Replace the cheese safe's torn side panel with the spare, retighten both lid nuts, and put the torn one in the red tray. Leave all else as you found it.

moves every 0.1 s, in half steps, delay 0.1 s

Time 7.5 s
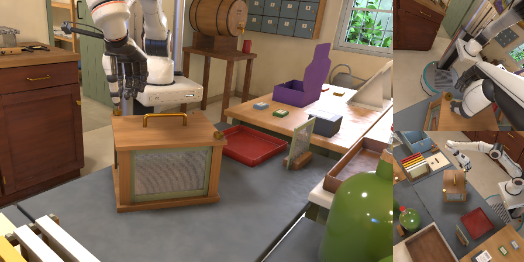C522 R446573488500600501505499600040t521536677i530597678m506597678r482598673l461601655e456492555

hold
hold
hold
R502496504
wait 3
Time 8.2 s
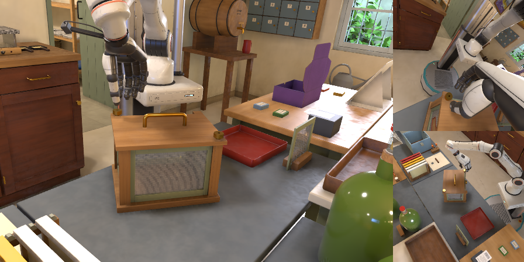C522 R446572488500600500505500600040t521536677i530597678m506597678r482598673l461601655e456492556

R498508506
R495522508
R491538511
R491546513
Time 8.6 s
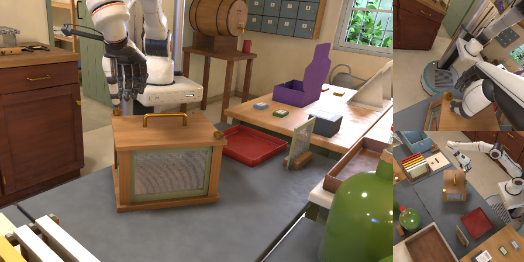C522 R446575489500600500505500600040t521536677i530597678m506597678r482598673l461601655e456492556

R493542512
R497532508
R498522506
R500518504
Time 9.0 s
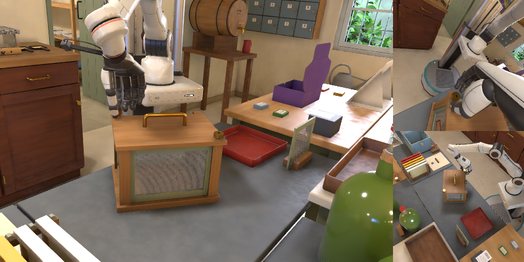C522 R445584490500600500505500600039t521537676i530597678m506597678r482598673l461601655e455492555

R500518504
Rt502498501
hold
Rt502497501
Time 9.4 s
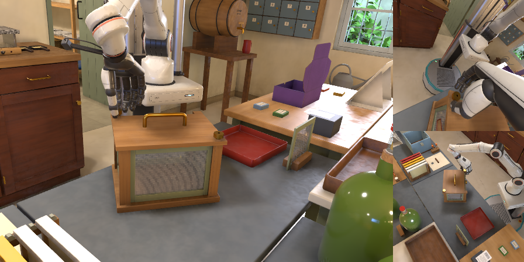C522 R444584490500600498505502600038t520537676i530597678m506597678r482598673l461601655e455491556

R500514504
R498504502t502496502
R498492500t501499501i500497500m500497500r500497500l500497500
R498490500t501506501i500491500m500491500r500492500l500491500
Rt500513500i500488500m500488500r500488500l500488500
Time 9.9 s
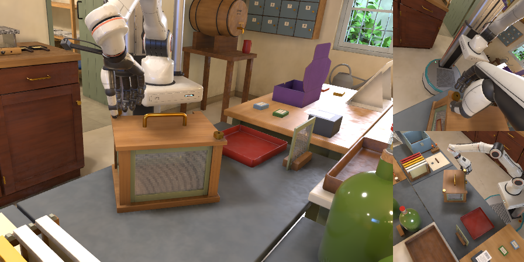C522 R444583490500600499505501600040t521535677i530596678m506596678r482597673l461600655e455492556

Rt500510500i500492500m500493500r500493500l500494499
Rt500506498i500499499m500500499r500495500l500496499
Rt501512496i500497498m500501499
Rt502520493i500493497m500498498
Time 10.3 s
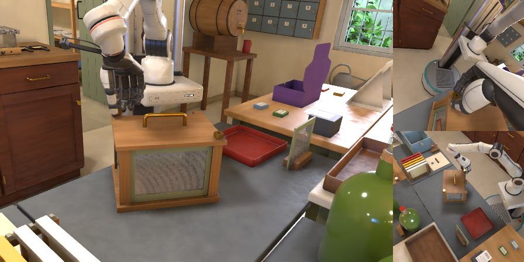C522 R444583489500600500505500600023t521543678i530587678m506587678r482587673l461590655e455493555

Rt502521493i499492497
R502498506500494500500t502522493i499490497m500495499r500498500l501498500
R502498506498458500500i499489497l501497500
R502498504498418500500t502520494r500498500
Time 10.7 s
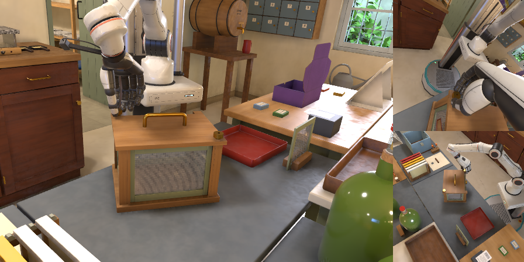C522 R444583489500600500503500600019t521546676i530586677m506586677r482585673l461588655e455493555

R504496504500400502500
R504498504500394502500
R504498504498396500500m500498499
R504498504498396500500
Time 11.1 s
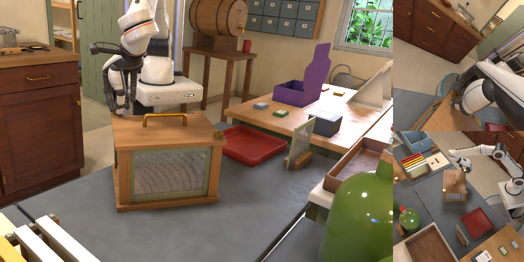C522 R444583489500600500439500579018t523546676i530586677m506584677r482583673l461585655e463485563

R504498506498396502500
R504498506498396502500
R502498506498398500500t499520494
R501496508498398500500
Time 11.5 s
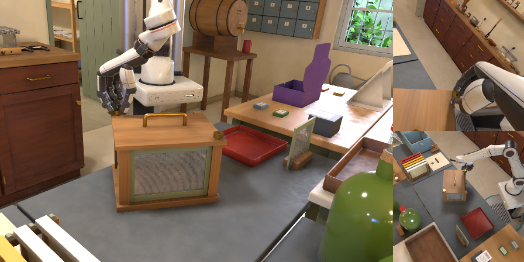C522 R445583489500600500401500512018t523546676i530586678m505585677r482583673l461585655e466472580

R501496508498400500500
R499498508498402500500
R499496508496412498500
R499498508498422498500t498518494i500488496m501497499
